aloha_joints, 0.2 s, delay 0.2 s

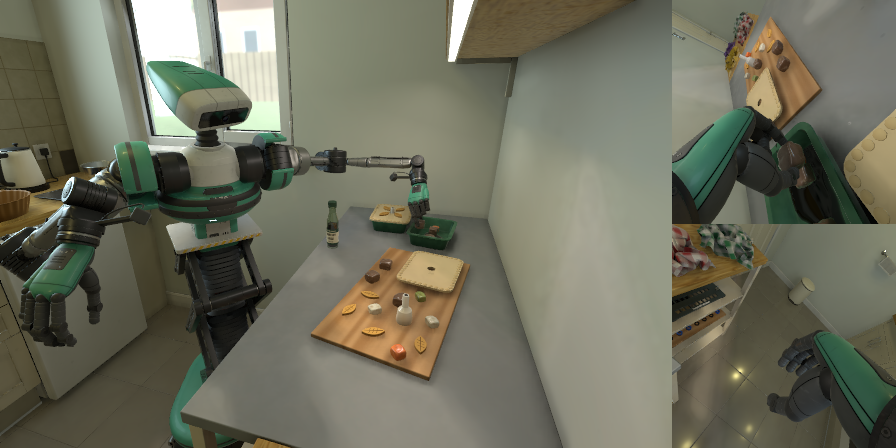R joints 51 54 -24 113 35 -109 61, 520 -349 177, 0 -1 -100, 78 -63 0, 40, tips 15 19 124, 21 74 125, 4 74 126, -12 75 122, -27 77 109. L joints 122 111 -109 71 120 -81 -105, 310 666 88, 26 15 -95, -53 85 -1, 19, tips 15 -23 124, 15 -69 126, 6 -45 65, -10 -42 57, -22 -41 52. Torso joints 240. Base. Camera 1139 -245 540, -78 51 -36, 55 84 0
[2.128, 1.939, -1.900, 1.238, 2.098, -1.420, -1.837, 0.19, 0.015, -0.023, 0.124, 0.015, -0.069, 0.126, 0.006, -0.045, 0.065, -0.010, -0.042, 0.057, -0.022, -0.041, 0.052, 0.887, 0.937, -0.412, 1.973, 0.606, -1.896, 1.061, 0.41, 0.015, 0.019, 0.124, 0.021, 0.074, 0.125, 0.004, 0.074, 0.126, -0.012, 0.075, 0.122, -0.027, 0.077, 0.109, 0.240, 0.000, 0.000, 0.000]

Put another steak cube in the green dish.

[2.128, 1.901, -1.910, 1.158, 2.108, -1.449, -1.891, 0.04, 0.016, -0.030, 0.123, 0.016, -0.062, 0.125, 0.006, -0.045, 0.065, -0.010, -0.043, 0.057, -0.021, -0.041, 0.052, 0.887, 0.937, -0.412, 1.973, 0.605, -1.897, 1.061, 0.42, 0.015, 0.019, 0.124, 0.021, 0.074, 0.126, 0.004, 0.074, 0.126, -0.012, 0.075, 0.121, -0.028, 0.077, 0.109, 0.240, 0.000, 0.000, -0.001]
